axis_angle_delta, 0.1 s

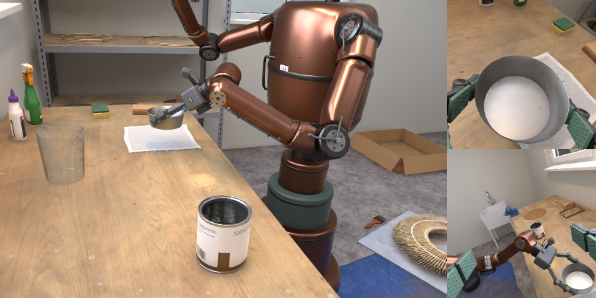R 489 -73 1372, 13 97 -19, 99 -15 -8, 138. L 638 101 1001, 55 -58 -60, -73 -69 0, 116. Camera 855 1224 1391, -33 -86 -40, -94 33 6

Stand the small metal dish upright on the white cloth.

right position: 0.0 0.0 0.0
left position: 0.1 -7.2 -3.1; rotation: -0.60 -0.49 -0.63 0.1; gripper: 10.7
